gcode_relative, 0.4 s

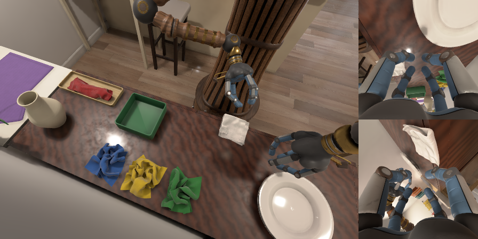R 525 26 106, 76 51 -40, -59 80 -11, 54, tips 0 -36 179, 36 0 179, 0 37 178, -37 0 179. L 746 188 116, 9 -30 -95, 73 67 -14, 32, tips 0 26 179, 26 0 179, 0 -25 179, -26 0 179. Base. Camera 1036 -112 745, -44 -15 -88, -35 93 2

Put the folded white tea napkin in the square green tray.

T1 G91 G1 X-2.0 Y-0.2 Z-5.9 A-4.3 B-0.1 C-1.0 S58.4
T1 M100 (thumb) 0.0 -2.6 -0.3
T1 M100 (index) 3.1 0.0 0.0
T1 M100 (middle) -0.1 1.7 -0.1
T1 M100 (ring) -1.7 -0.1 -0.1
T2 G91 G1 X0.0 Y0.0 Z0.0 A0.0 B0.0 C0.0 S31.9
